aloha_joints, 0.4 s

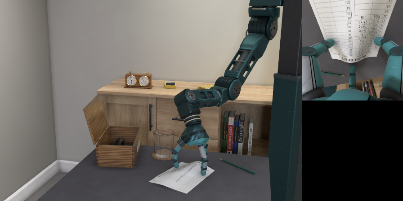R joints -94 41 57 36 -85 114, -24 518 17, 1 -6 -100, 95 -30 3, 105, tips 0 -58 153, 58 33 152, -50 29 153. Torso joints 591. Camera -918 1480 596, 74 -62 -25, -64 -77 0
[-1.648, 0.711, 0.988, 0.632, -1.483, 1.988, 0.71, 0.000, -0.058, 0.153, 0.058, 0.033, 0.152, -0.050, 0.029, 0.153, 0.591]

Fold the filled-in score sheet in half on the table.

[-1.647, 0.719, 0.961, 0.633, -1.478, 1.981, 0.44, 0.000, -0.031, 0.150, 0.044, 0.025, 0.153, -0.034, 0.020, 0.154, 0.591]
